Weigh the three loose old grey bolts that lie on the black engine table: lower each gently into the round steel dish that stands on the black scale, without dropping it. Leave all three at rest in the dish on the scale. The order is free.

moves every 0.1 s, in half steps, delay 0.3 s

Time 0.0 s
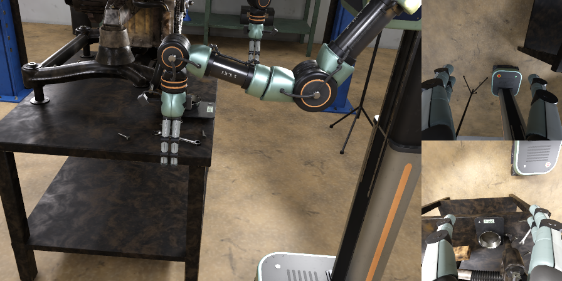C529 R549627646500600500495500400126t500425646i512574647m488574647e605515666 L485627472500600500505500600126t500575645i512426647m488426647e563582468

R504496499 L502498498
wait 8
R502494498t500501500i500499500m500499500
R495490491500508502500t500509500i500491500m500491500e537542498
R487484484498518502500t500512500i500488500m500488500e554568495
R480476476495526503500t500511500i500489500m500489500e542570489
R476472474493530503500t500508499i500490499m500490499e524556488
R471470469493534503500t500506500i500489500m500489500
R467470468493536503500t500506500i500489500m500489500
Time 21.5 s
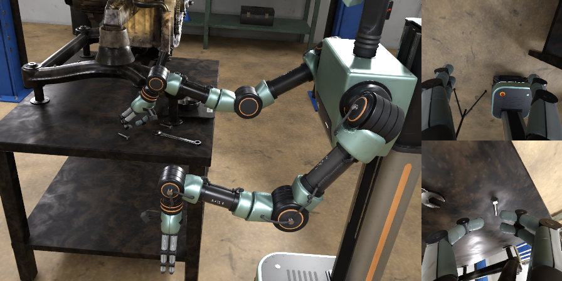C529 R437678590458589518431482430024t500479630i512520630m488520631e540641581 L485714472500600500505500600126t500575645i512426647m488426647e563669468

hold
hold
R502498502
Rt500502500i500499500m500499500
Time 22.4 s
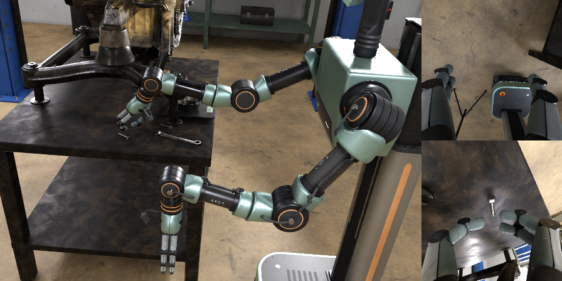C529 R434681591458589517432482429021t500481630i512519630m488519631e538638582 L485714472500600500505500600126t500575645i512426647m488426647e563669468

R485520506502496502500t500499501i500500501m500500501
R491520505502496502500t500498501m500500501
R498516502i500501501
R502510500
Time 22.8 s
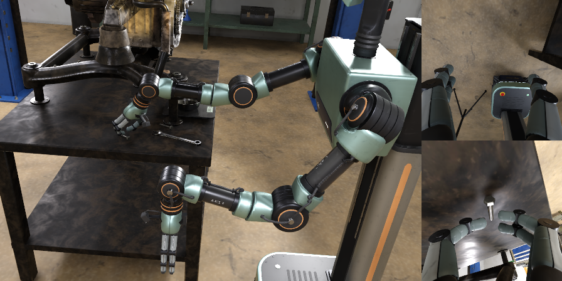C529 R430686592456588517435482426017t500483628i512517629m488517630e536634583 L485714472500600500505500600126t500575645i512426647m488426647e563669468

R504506499
hold
R504500501
Rt500501500i500499500m500499500
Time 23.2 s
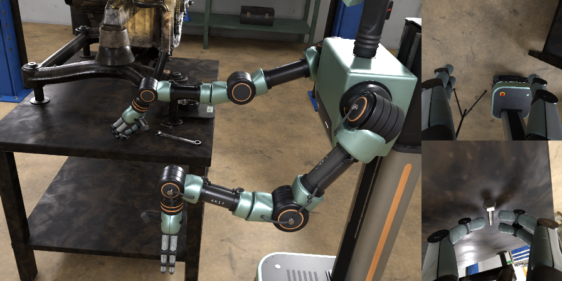C529 R429690592455587517436482425019t500481630i512518631m488518631e535631583 L485714472500600500505500600126t500575645i512426647m488426647e563669468

Rt500505500i500495500m500495500
hold
Rt500504500i500495500m500495500
Rt500503500i500495500m500495500
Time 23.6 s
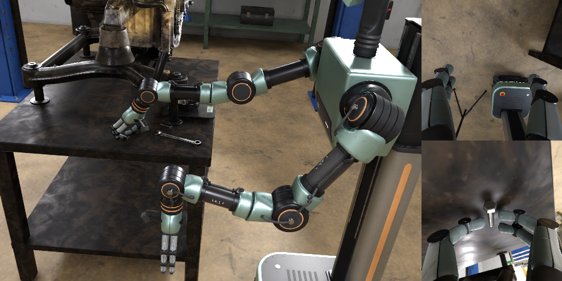C529 R429690592454587517437481425019t500482630i512518631m488517631e535631583 L485714472500600500505500600126t500575645i512426647m488426647e563669468

Rt500503500i500495500m500495500
Rt500503500i500495500m500495500
Rt500504500i500495500m500495500
Rt500500499i500499500m500499500
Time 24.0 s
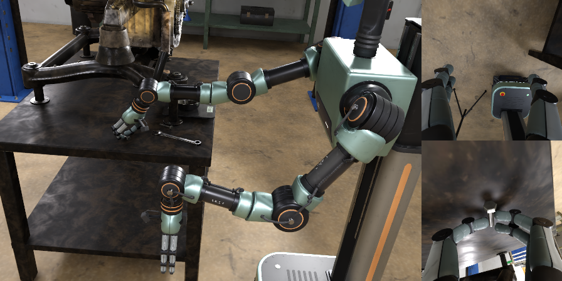C529 R429690592455587517436481425007t500487630i512511631m488511631e535631583 L485714472500600500505500600126t500575645i512426647m488426647e563669468

Rt500501498i500498498m500499499
Rt500503497i500497497m500499498
Rt500505497i500496498m500498498
R504498499
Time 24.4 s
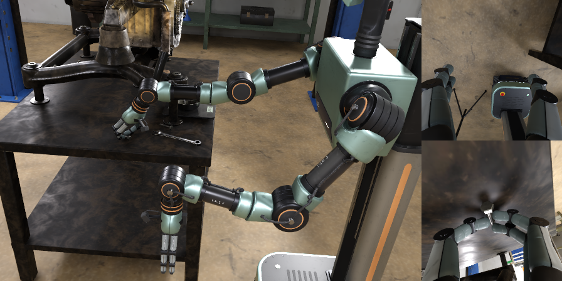C529 R429690592455587517436481425003t500488630i512509631m488507631e535631583 L485714472500600500505500600126t500575645i512426647m488426647e563669468

Rt500505497i500495498m500498499
R506500501
R506502501m500498500
hold
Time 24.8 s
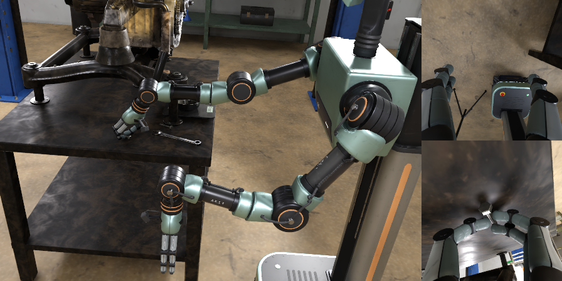C529 R429690592454587517436481425001t500489629i512509631m488505629e535631583 L485714472500600500505500600126t500575645i512426647m488426647e563669468

hold
R504494501
R506488501
R506476499
R512468498
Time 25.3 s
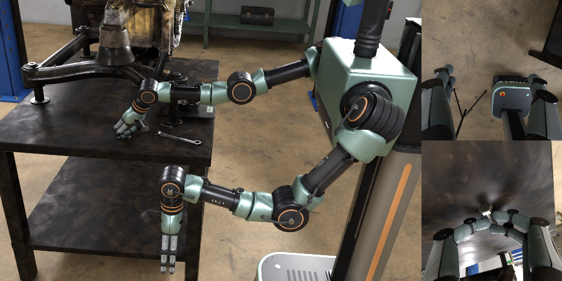C529 R429691592454587517437481425000t500489629i512509631m488503629e535631583 L485714472500600500505500600126t500575645i512426647m488426647e563669468

R527466494504496501500
R545474495508494499500
R563480498510490500500
R576486507512488500500
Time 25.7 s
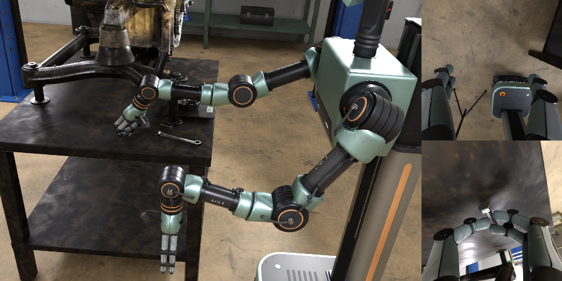C529 R430686592454587517437482425000t500489629i512509631m488503629e536634583 L485714472500600500505500600126t500575645i512426647m488426647e563669468

R587492513512484498500
R597492524512480498500
R605492540512478498500t500505498i500494497
R608496555510476500500
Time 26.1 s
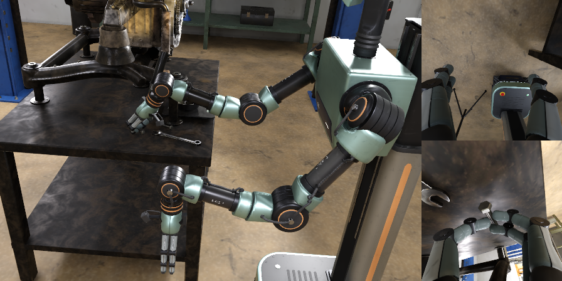C529 R443683592453586520443487419000t500489629i512509631m488503629e546650581 L485714472500600500505500600126t500575645i512426647m488426647e563669468

R605496564510476500500
R595492573508476499500
R592488578508474499500
R585482585511472498500
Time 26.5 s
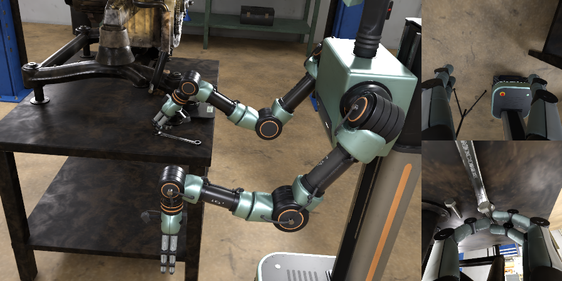C529 R464682600450585518456494410000t500490630i512509631m488503629e563665585 L485714472500600500505500600126t500575645i512426647m488426647e563669468

R580478589512472498500
R568472589517472497500
R558468587519470495500
R545464585521470493500
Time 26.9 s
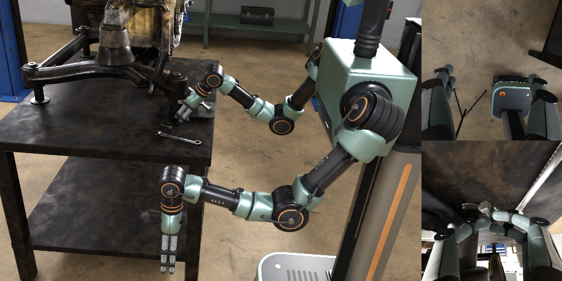C529 R482679616447584515474501403000t500490630i512509631m488503629e580671607 L485714472500600500505500600126t500575645i512426647m488426647e563669468

R530464586521468493500
R507466592521466495500
R486470597518464499500
R468476592514468502500
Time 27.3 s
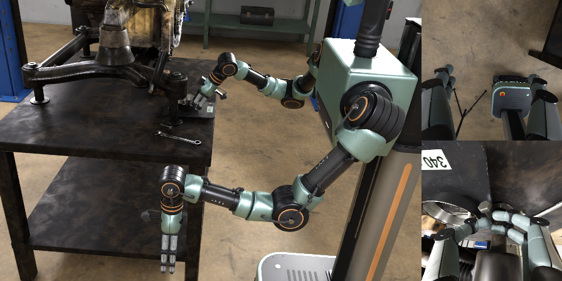C529 R493673634447583515495515401000t500490630i512509631m488503629e594658638 L485714472500600500505500600126t500575645i512426647m488426647e563669468

R460486582508472503500
R458494568503478505500
R465500551501484504500
R477502529501492504500
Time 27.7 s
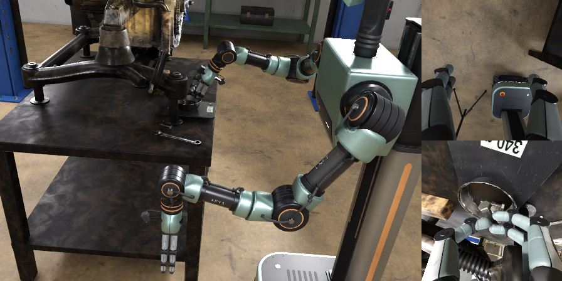C529 R489668653444582512518526405000t500490630i512509631m488503629e600638655 L485714472500600500505500600126t500575645i512426647m488426647e563669468

R490502511
R500500502
hold
R502498498
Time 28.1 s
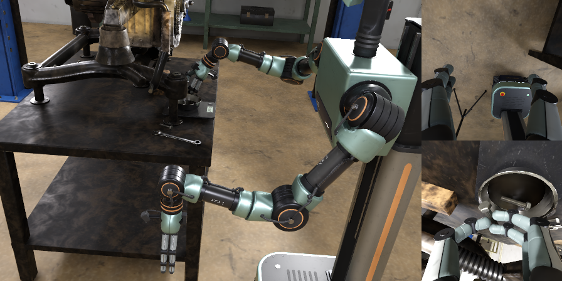C529 R483668663441581507527527408000t500490630i512509631m488503629e595638654 L485714472500600500505500600126t500575645i512426647m488426647e563669468

hold
R502498498
R503510496500504502500
R503526492500510502500
R503536492500510502500
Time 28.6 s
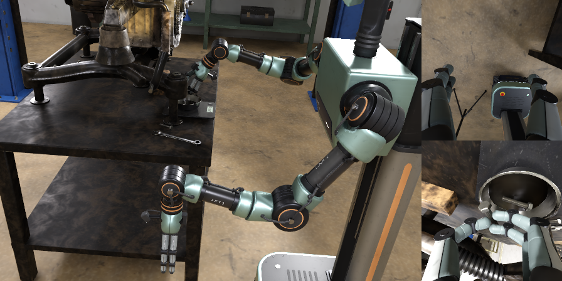C529 R482669663441580507526528408000t500490630i512509631m488503629e595639654 L485714472500600500505500600126t500575645i512426647m488426647e563669468

R503534494
R502528498
R502520498
R502512498
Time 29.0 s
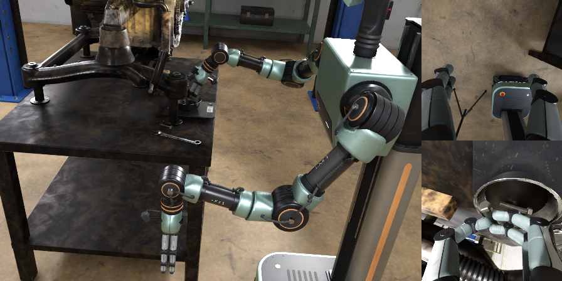C529 R482674662441580510522528406000t500490630i512509631m488503629e595642652 L485714472500600500505500600126t500575645i512426647m488426647e563669468

R502508498
R502502498
Rt500504498m500499500
Rt500502499i500497499
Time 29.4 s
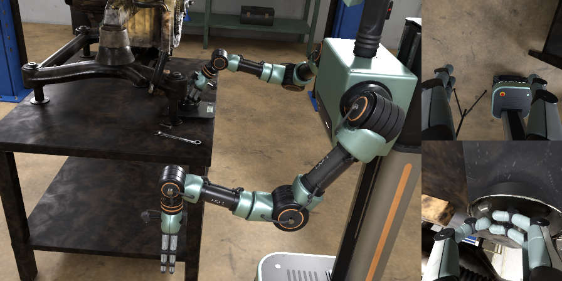C529 R483679662441580510521528406000t500490630i512509631m488503629e596644650 L485714472500600500505500600126t500575645i512426647m488426647e563669468

Rt500499500i500501500m500501500
Rt500498500i500502500m500503500
Rt500496500i500504500m500504500
Rt500495500i500505500m500505500
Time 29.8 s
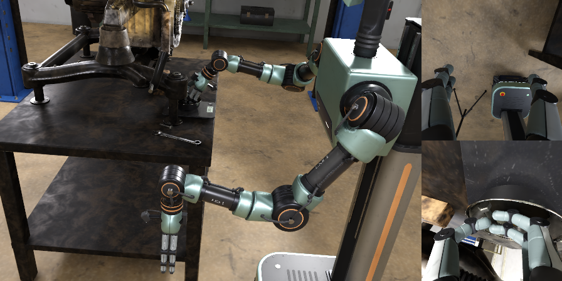C529 R483680662441580510521528406000t500490630i512509631m488503629e596645650 L485714472500600500505500600126t500575645i512426647m488426647e563669468

Rt500494500i500506500m500510501
Rm500509502
Rm500507501
Rm500504501
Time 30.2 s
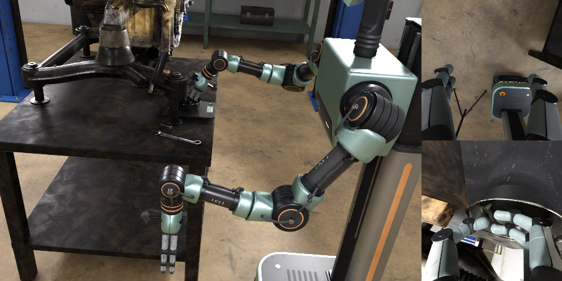C529 R483680662441580510521528406006t500486630i512513631m488506629e596645650 L485714472500600500505500600126t500575645i512426647m488426647e563669468

hold
Ri500500499
hold
hold
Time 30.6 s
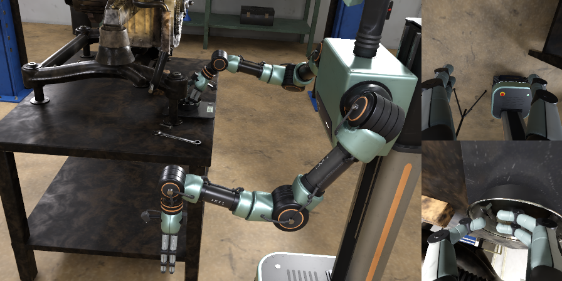C529 R483679662441580510521528406017t500482630i512517631m488516630e596645650 L485714472500600500505500600126t500575645i512426647m488426647e563669468

hold
R502486498
R502474498
R502456498
R505450495500502500500
R521452481498510498500
R540462464495518493500t500496499i500504500m500505500
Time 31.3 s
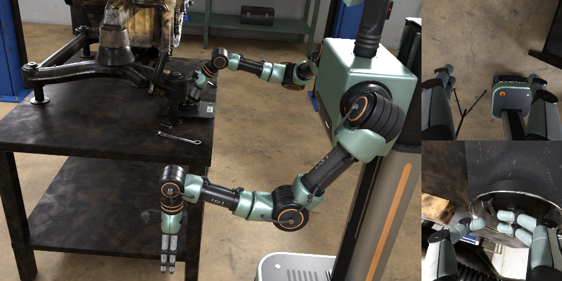C529 R483676662441580510521528406018t500482630i512517630m488516630e596644651 L485714472500600500505500600126t500575645i512426647m488426647e563669468

R553478448493526493500t500489500i500512500m500512500
R555492438489532492500t500489501
R546504433487536494500
R532510432487538496500i500503500
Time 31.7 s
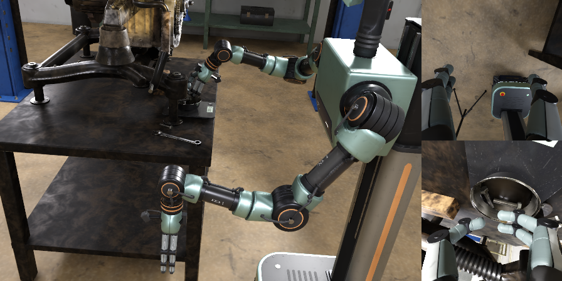C529 R488668657444582513514525404022t500480630i512518630m488518630e598638655 L485714472500600500505500600126t500575645i512426647m488426647e563669468

R517514434486538498500t500499500
R509516437486536500500t500500499
R497518443486536502500
R489518445486538502500
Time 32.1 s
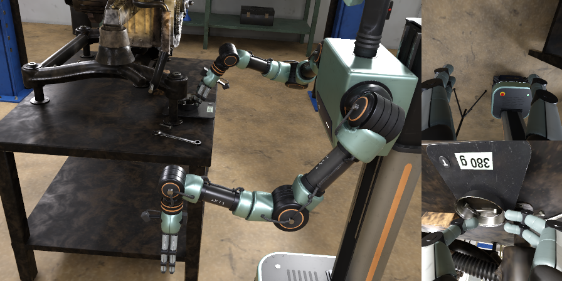C529 R496670644451585520489517402041t500470631i512528630m488528630e599643652 L485714472500600500505500600126t500575645i512426647m488426647e563669468

R480514450485538504500
R473510453485538504500
R470506459487538504500
R468502460487536504500
